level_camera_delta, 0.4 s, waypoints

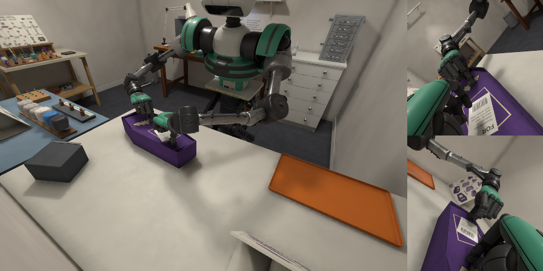R -209 416 670, 31 83 -46, 47 -55 -69, 0, tips 8 49 121, 18 47 124, 6 44 74, -10 40 66, -21 39 60. L -125 409 556, -27 94 22, 51 33 -79, 29, tips 16 -16 107, 16 -77 107, 6 -44 75, -10 -40 66, -22 -39 60. Base. Camera 1272, 2 59 81, 100 -3 0

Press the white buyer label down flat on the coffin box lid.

R501504499501500500501t507494502i500504501m500500499r500500500l500500500 L500514499479498485499t500499500i500500500m500500499r500500500l500500500 B500500500
